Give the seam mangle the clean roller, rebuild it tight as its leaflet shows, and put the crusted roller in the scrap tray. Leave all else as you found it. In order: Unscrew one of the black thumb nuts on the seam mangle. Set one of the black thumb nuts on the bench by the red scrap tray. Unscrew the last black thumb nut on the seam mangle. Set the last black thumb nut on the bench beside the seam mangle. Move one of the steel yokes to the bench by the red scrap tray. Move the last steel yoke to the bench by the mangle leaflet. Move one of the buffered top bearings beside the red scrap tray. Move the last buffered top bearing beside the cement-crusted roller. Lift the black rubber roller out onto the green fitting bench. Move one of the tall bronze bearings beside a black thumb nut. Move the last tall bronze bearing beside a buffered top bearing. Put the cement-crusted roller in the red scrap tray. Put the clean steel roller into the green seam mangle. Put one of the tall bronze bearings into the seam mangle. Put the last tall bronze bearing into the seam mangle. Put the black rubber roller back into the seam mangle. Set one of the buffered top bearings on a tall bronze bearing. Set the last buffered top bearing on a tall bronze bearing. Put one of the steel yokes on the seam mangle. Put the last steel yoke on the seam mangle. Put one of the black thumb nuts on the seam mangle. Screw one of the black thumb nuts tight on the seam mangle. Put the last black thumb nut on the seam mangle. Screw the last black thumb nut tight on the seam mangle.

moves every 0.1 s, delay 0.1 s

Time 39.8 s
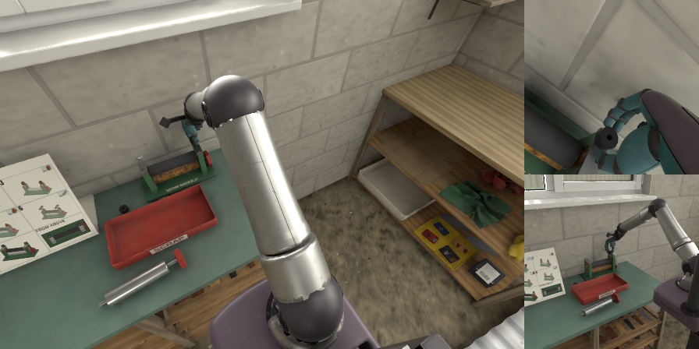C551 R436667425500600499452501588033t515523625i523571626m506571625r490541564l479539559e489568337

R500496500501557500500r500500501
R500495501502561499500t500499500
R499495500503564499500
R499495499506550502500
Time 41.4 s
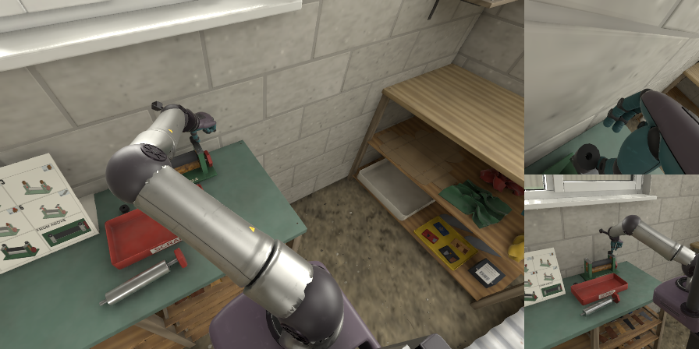C551 R443665432490598518550489586037t511519624i523571626m506571625r490541566l479539559e451585315

R475499508t506507499
R473500495t507501500
R477500484t506496501
R490500477t504491502
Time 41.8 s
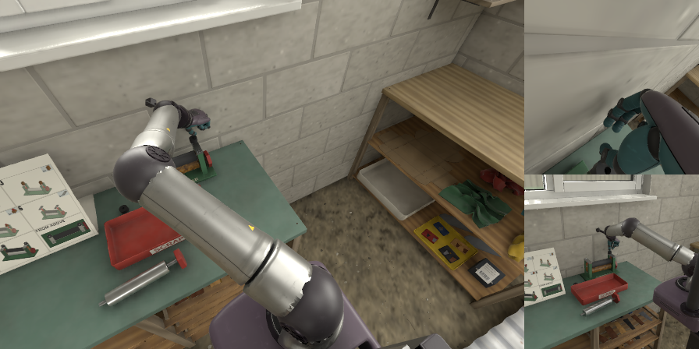C551 R437665434490598518550489586022t516534622i523571626m506571625r490541566l479539559e451589318

R503500475t500488503
R518501482t497488502
R527501491t494490502
R529500503t492494501
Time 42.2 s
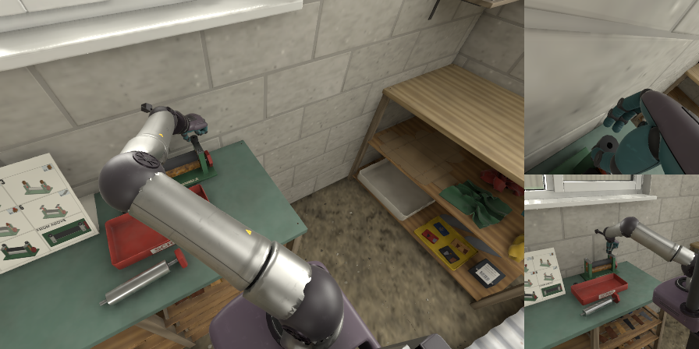C551 R437665428490598519550489586035t522521625i523571626m506571625r490541566l479539559e450586312

R525500514t492500500
R512500521t493506499
R499499523t497510499
R485499517t501511499
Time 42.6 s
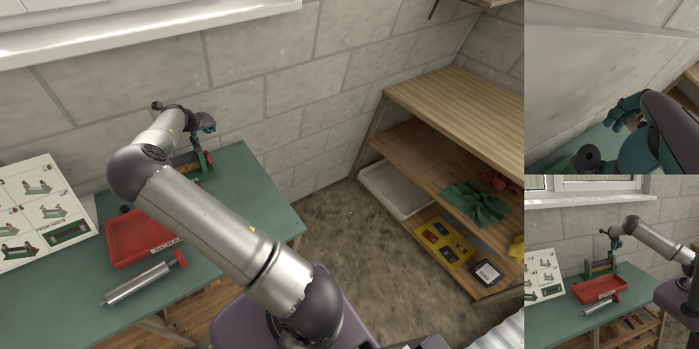C551 R443665432490598518550489586042t509514625i523571626m506571625r490541566l479539559e452584315

R476499508t506510499
R473499495t509506500
R475500484t511499501
R487501477t509491503
